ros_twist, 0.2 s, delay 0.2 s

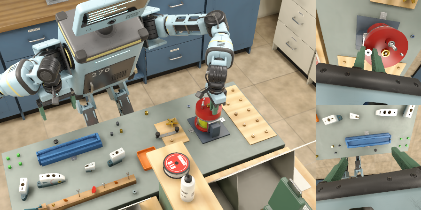R 374 -333 288, 0 -1 -100, -1 -100 1, 110. L 567 273 139, 0 0 -100, -98 22 0, 17. Base. Camera 1527 -538 1424, -61 34 -71, 50 86 -2

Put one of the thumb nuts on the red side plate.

right_twist: {linear: {x: 0.000, y: 0.000, z: 0.000}, angular: {x: 0.00, y: 0.00, z: 0.00}}
right_gripper: {position: 0.110}
left_twist: {linear: {x: 0.003, y: 0.002, z: -0.001}, angular: {x: 0.00, y: 0.00, z: -2.16}}
left_gripper: {position: 0.000}
cmd_vel: {linear: {x: 0.000, y: 0.000}, angular: {z: 0.00}}
